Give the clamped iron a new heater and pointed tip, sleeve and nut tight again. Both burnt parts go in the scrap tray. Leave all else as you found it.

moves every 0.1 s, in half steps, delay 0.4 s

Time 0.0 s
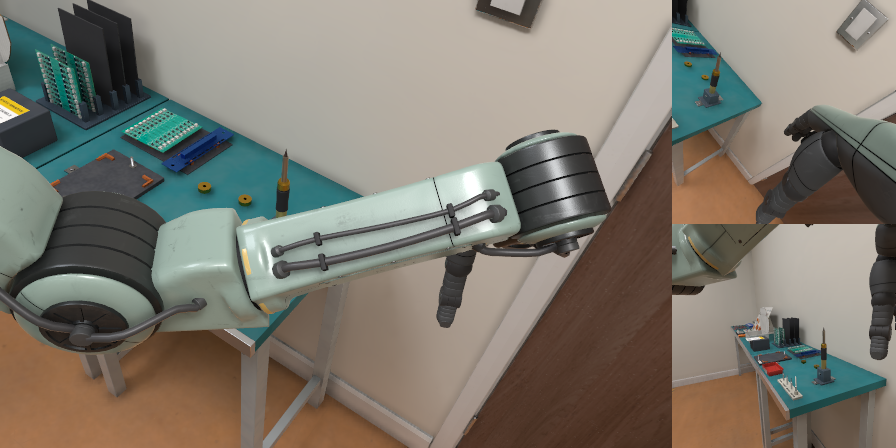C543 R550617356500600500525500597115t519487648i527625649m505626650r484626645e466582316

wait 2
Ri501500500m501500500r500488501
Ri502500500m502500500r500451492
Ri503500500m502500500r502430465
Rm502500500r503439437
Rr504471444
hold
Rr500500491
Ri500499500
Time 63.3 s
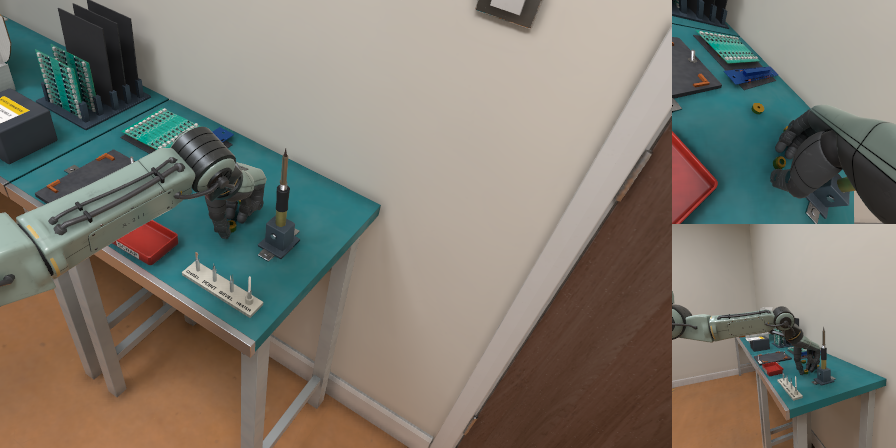C543 R474671424500600500529500596028t519533648i531580650m508580650r487549575e412610330

R500496500t501497500i499503500m500503500
R500480500t501494500i499506500m500506500
R500464500501500497500
R497456499502500489500
R493454498503502478500
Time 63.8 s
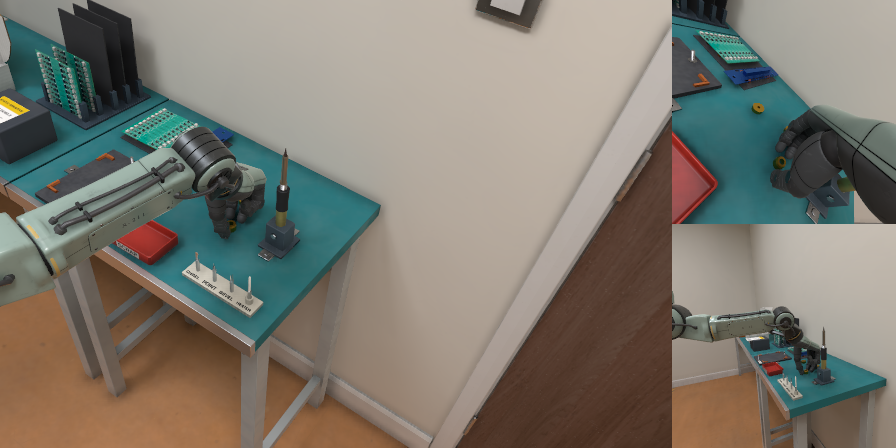C543 R474671424500600500529500596029t519532648i531580650m508580650r487548580e412610330

R494454500503502472500
R494458500503502473500
R496466499504500480500
R498478501503500484500
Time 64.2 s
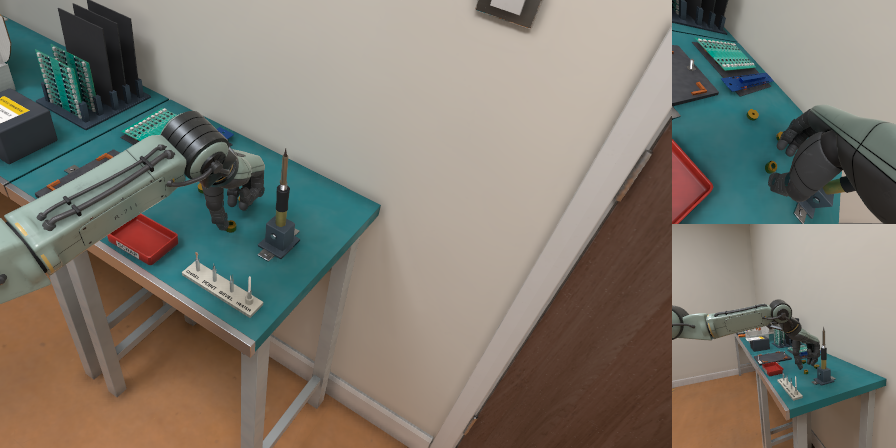C543 R474663424506600501529497596040t520527648i530586650m508586650r487548580e410611329

R500490500
R500496500
hold
hold
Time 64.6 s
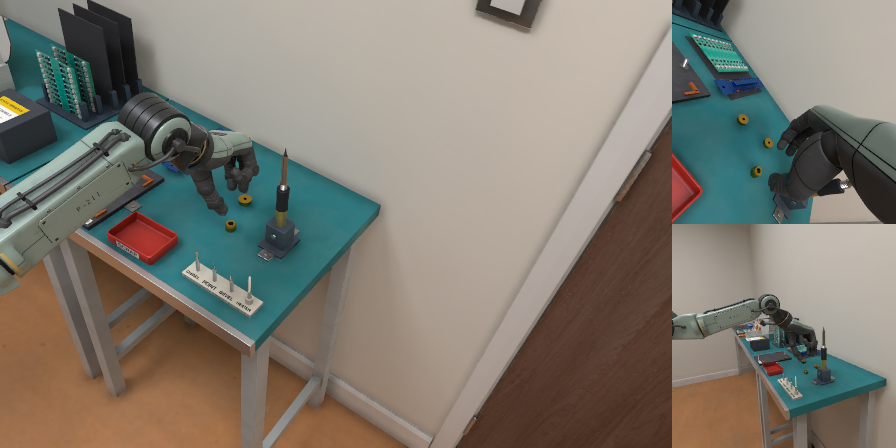C543 R473655424524597504529489595040t520527648i530586650m508586650r487548580e404613324

Rt499499501i500502501m500499500
Rt499491502i498512503m499490496
Rt499477502i495523502m498471473
Rt500467500i492532499m499470455
Rt501470497i492526496m499481453
Ri495516496m501494467
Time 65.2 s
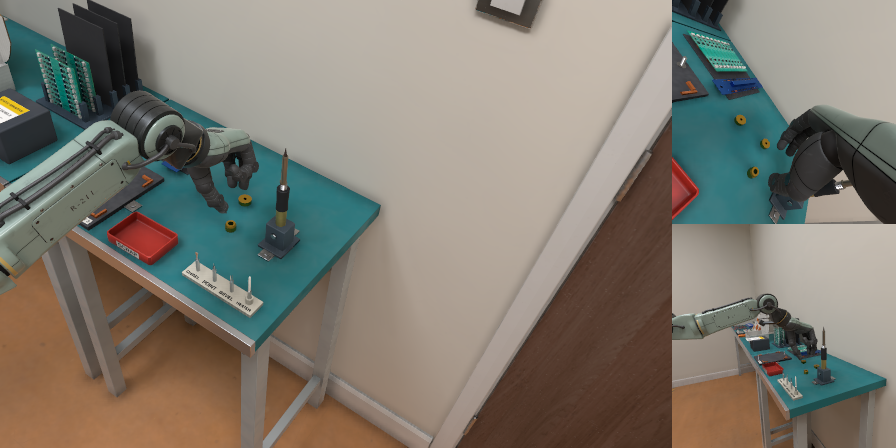C543 R473654424526596504529488595041t520526648i530586650m508586650r487548580e403613323

Ri497506498m501499486
Rm501499493
hold
R500498500499500498500t500507501i499492501
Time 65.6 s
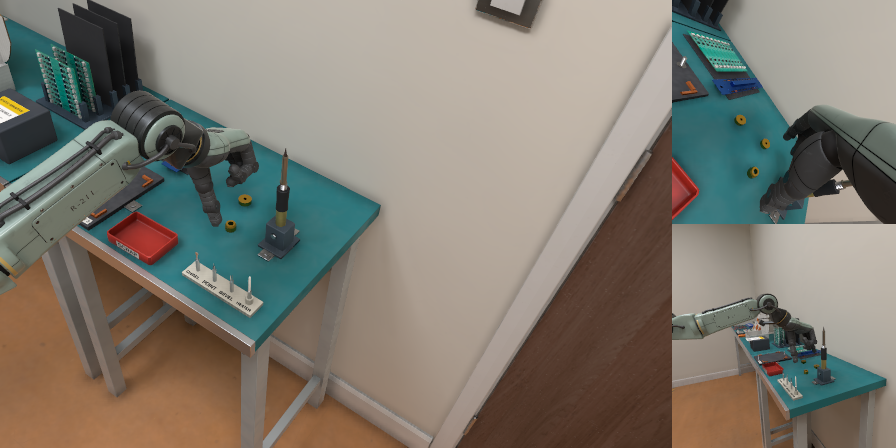C543 R473654424526596504529488595073t519494649i523619651m506554606r487548580e403613323

R502494499499500496500t500511501i500489501
R502488499498500494500t500513501i500490501
R504482499497502491500t500512500i500492500
R504478499497502486500t500511500i500491500
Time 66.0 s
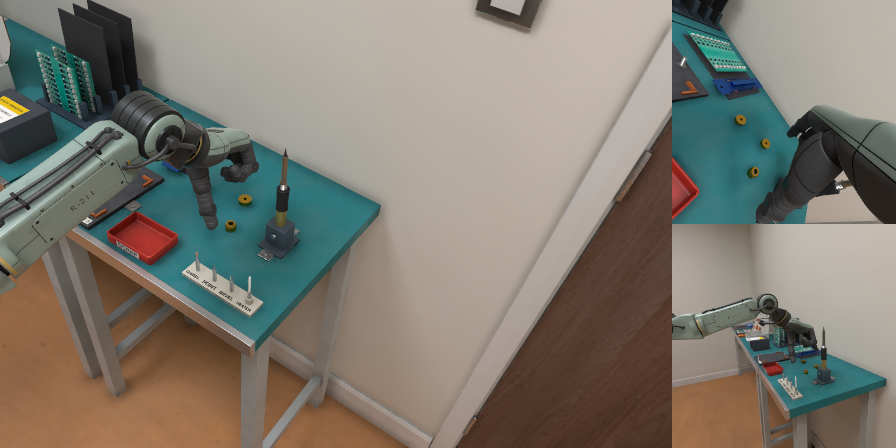C543 R473654424526596504529488595082t520488647i520625648m508553590r487548580e403613323

R506474500497502484500t500511500i500489500
R508470499496502482500t500511500i500489500
R506468500496502482500t500511500i500489500
R506470498494502483500t500511500i500489500
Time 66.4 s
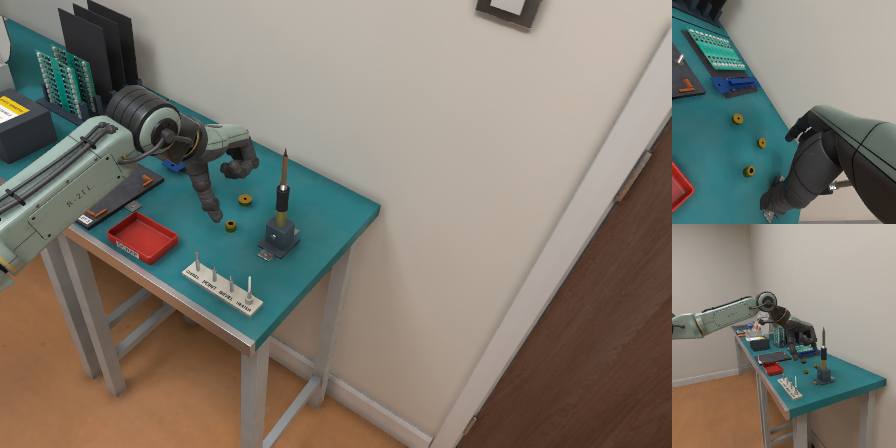C543 R474651424531595502529488595062t520502649i520613650m508553590r487548580e403613323

R508470497493502481500t500510500i500489500
R508470497495504480500t500509500i500489500
R508470497496504482500t500509500i500489500
R510470499496502482500t500509500i501489500
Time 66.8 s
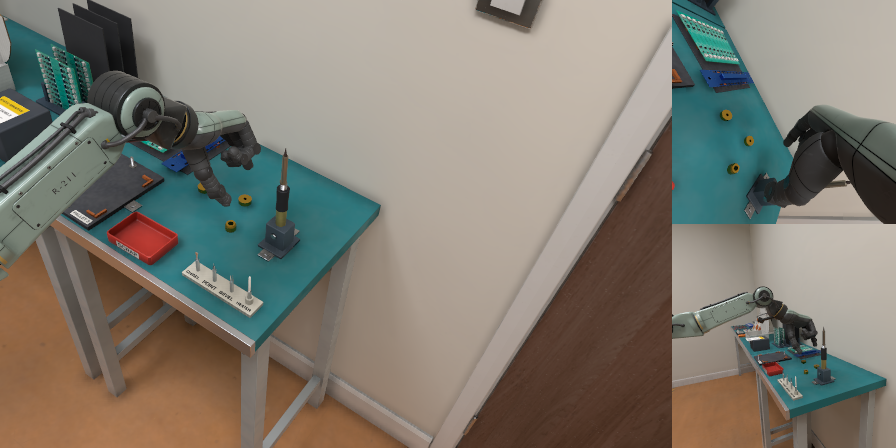C543 R476645423543590499529487595042t520515649i520599650m508553590r487548580e401614323

R516470497496502482500t500509500i501490500
R521472495494502483500t500504500i500495500
R529476492495502485500t500503500i500497500
R535482490497502491500t500500499
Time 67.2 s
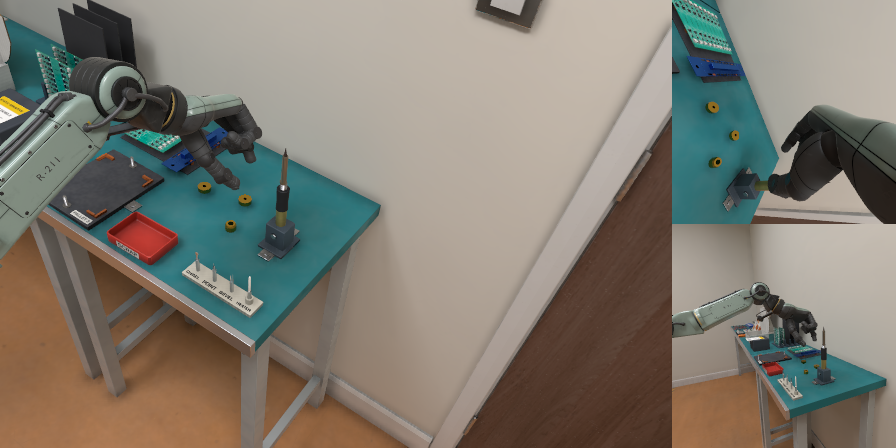C543 R478638423555583495529487595024t520526649i520586650m508553590r487548580e400614323

R537490489498500494500t501511497i502488497m500500498r500500498
R533496491t500501500i500499500m500500499r500501500
R526500491t500504500i501495499r500500499
R521500493t501512497i502488496m500500497r500500498
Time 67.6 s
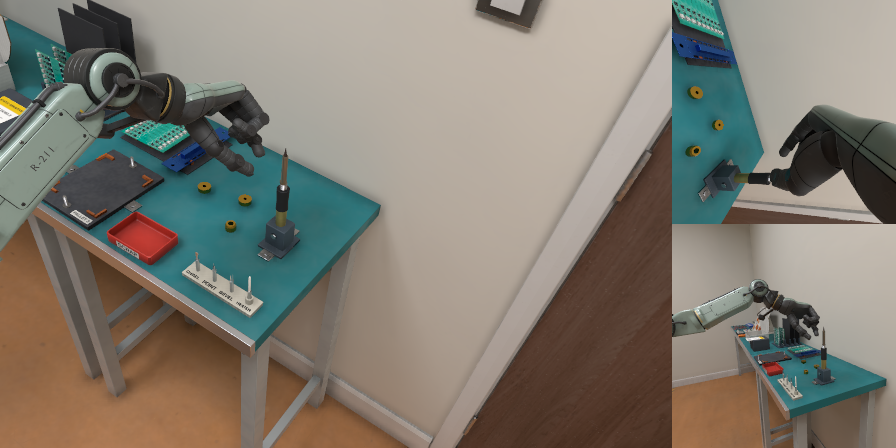C543 R484631421565576491529486595012t520534649i521577650m508553590r487548580e401613324

R515500495t499499501i499504501m500500501r500500501
R513500495
R513500495r500500502
R511500496
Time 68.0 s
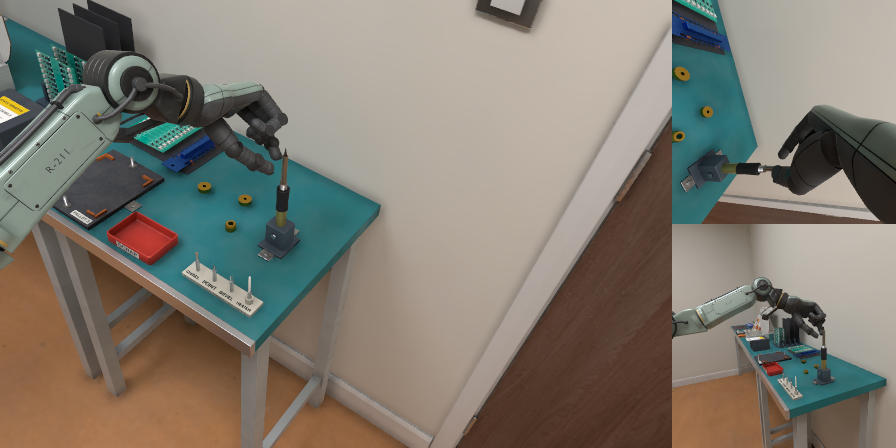C543 R491630419567574490529487595005t520538648i521572649m508553589r487549579e403613325

hold
hold
hold
R499502503
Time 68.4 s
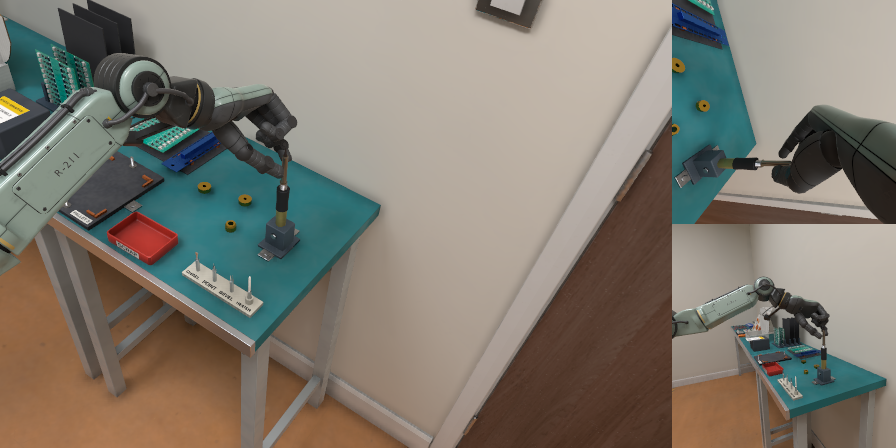C543 R494630418567574490529487595007t519538649i521575650m508553590r487549580e404613326

Rt500503500i500498500
Rt500506500i500495500
R500500500i501495500
Rt501505500i501494500
Rt500505500i500495500
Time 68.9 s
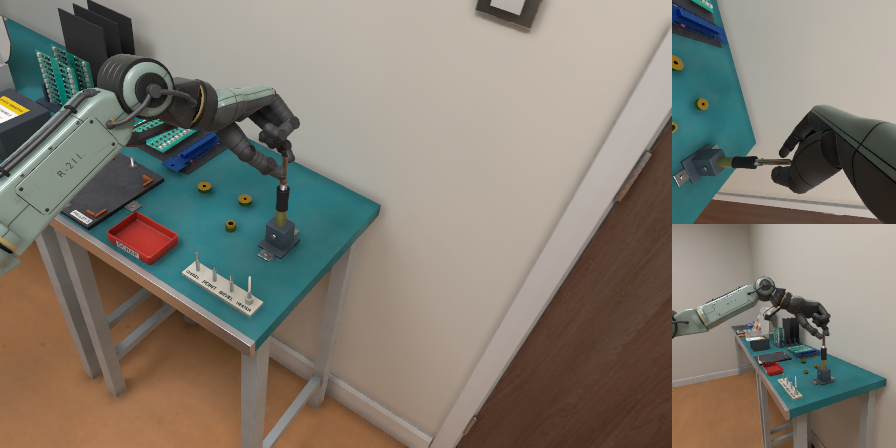C543 R495630418567574490529487595008t519537649i521575650m508553590r487549580e404613326

Rt500505500i500495500
Rt500502499i500497499
Rt501505498i501494498m500500497r500500498
R500498500t501507497i501492497m500499496r500500496
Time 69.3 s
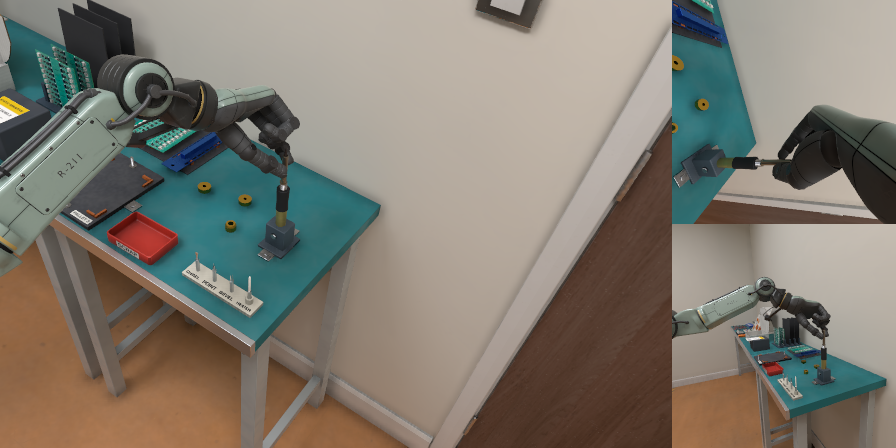C543 R495630418567574490529487595000t519543649i522570650m508553590r487549580e404613326

R500488500
R500476500t501509498i501492498m500500496r500500496
R500464500m500500496r500500497
R500454500m500500496r500500497
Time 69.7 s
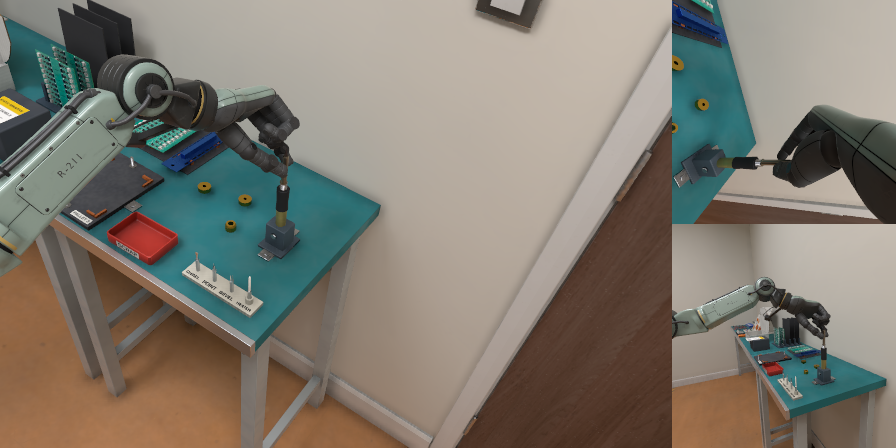C543 R495630418567574490529487595000t519544649i522568651m508553589r487549579e404613326

R500446500i501492497m500500496r500500497
R500444500
R500450500t501508497m500500496r500501497
R500464500
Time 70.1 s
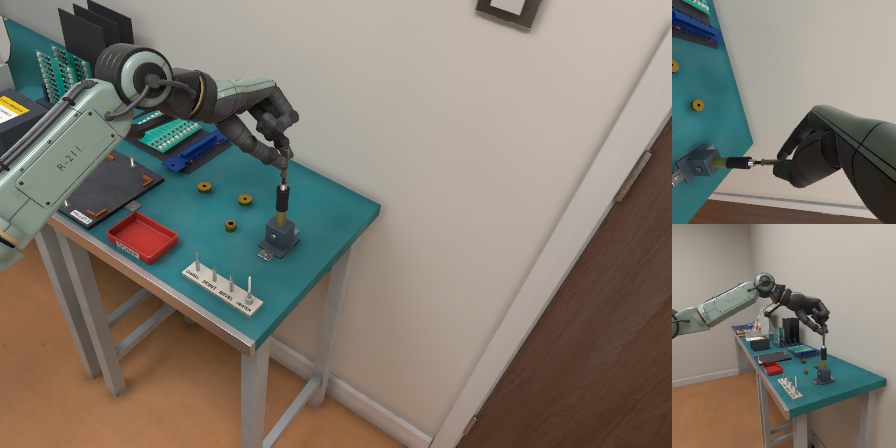C543 R495625418567574490529486595000t519545649i522568651m508552584r487549574e405612327

R500482500m500501497r500501497
hold
Rm500501498r500501498
hold
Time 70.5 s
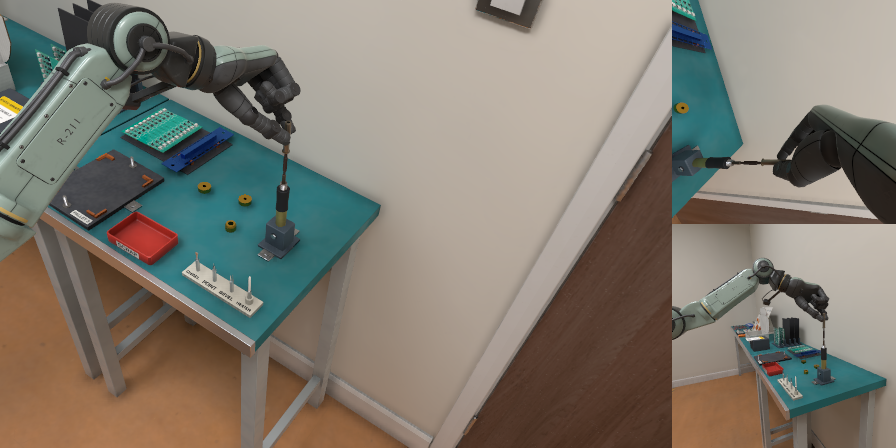C543 R495614418567574490529486595000t519545649i522568650m508552580r487549571e407611330

R499498504
R489500523
R476504542
R468524560
R468548566
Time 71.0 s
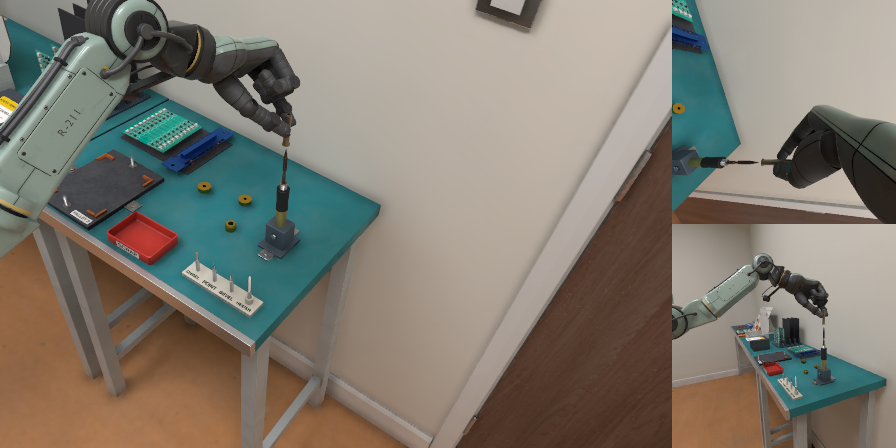C543 R495611418567574490529487595000t519545648i522568650m508554576r487551568e408611331

R476574546
R486594522502500499500
R496606506
R500606500
